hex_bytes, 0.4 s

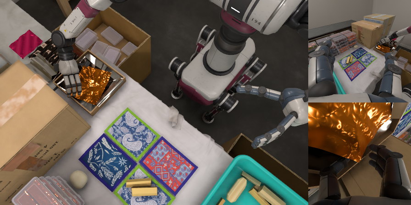R -370 948 412, -1 71 -70, 55 -58 -60, 47, tips 0 -33 145, 23 32 147, 0 32 147, -23 32 147. L 253 553 175, -97 22 -13, -11 11 99, 126, tips 0 76 145, 23 -74 147, 0 -74 147, -23 -74 147. Camera 995, 1 94 35, 100 -1 0

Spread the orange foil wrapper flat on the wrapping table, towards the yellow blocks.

8017E37DB7818047EBC0380084B8018007BE8018007BE8018007BE8018007FF7FF800800800000800800800800800800800800800800800800
